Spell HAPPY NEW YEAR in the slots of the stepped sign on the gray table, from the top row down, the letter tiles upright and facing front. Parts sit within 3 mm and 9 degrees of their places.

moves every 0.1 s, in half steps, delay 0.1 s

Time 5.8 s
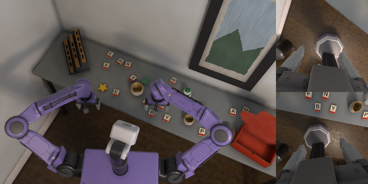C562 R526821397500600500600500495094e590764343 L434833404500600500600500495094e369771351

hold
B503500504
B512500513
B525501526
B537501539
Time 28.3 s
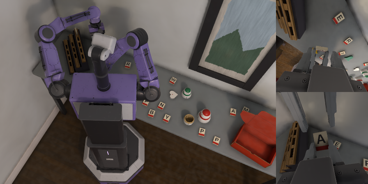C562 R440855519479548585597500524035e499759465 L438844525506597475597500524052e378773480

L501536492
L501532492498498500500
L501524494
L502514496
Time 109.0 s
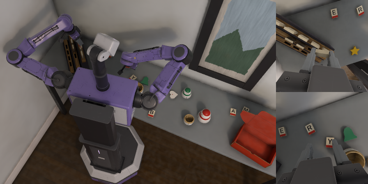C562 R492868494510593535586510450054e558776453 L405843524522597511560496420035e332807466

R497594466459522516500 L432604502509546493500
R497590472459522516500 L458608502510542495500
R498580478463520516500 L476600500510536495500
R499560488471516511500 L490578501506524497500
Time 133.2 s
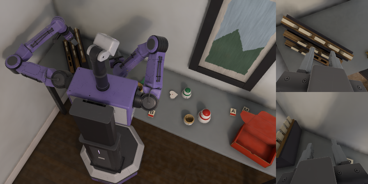C562 R462855514475536590596500526050e525768462 L397850534524595519561500421042e329812460

L547452487498474500500
L529472491498482500500
R500498500 L514486495
hold
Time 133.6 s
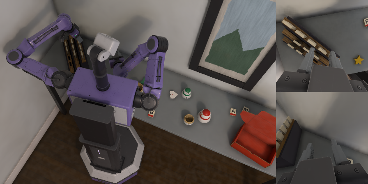C562 R462855514475536590596500526050e525768462 L405842532521596521572500430042e332807466

L502498500500498500500
hold
hold
hold
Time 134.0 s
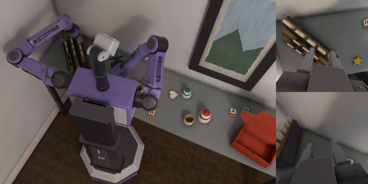C562 R462855514475536590596500526050e525768462 L405842532520596521573500431042e332807467

B500500499
B498500491
B496500476
R502500498 B493500457
R504500498 L504500500 B490501442
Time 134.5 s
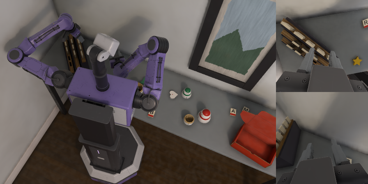C562 R464855513478536591597500524050e527768459 L408842532521596520571499429042e333807469

R506500497 B488501433
L504500500500502500500 B487501429
B488501430
B489501436
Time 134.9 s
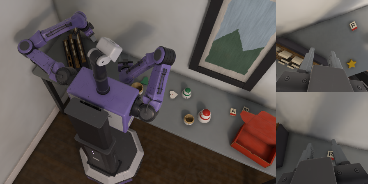C562 R483855505494536593600500506050e534768441 L431842534524596516557500418042e345806485

B491501447
L498500500 B493500462
R498500502 B496500480
L496500500500498500500
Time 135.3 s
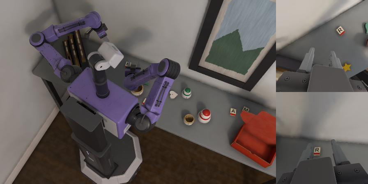C562 R497855495509536593600500490050e538768424 L451842532527596512542499409042e358806498

R496500502 L496500500
hold
hold
hold
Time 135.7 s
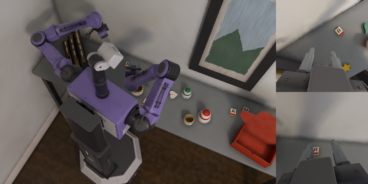C562 R497855495510536593599500489050e538768423 L451842532527596512542499409042e359807498

R506490499498506502517 L506506495498492500512
R516482498497514506500 L513516493498482502500
R542474494493524511500 L529536485496470504500
R571474487491530513500 L544552478495462507500
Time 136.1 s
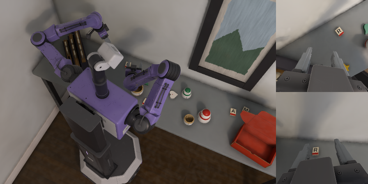C562 R498854494512537592599501487067e538767422 L452843531526596512546499411054e359806498

R603480480489534515500 L557568470493456507500
R622488476489536515500 L567580465492454505500
R632498471489536515500 L571586463494452505500
R634502469489536515500e571506425 L571590463494454505500
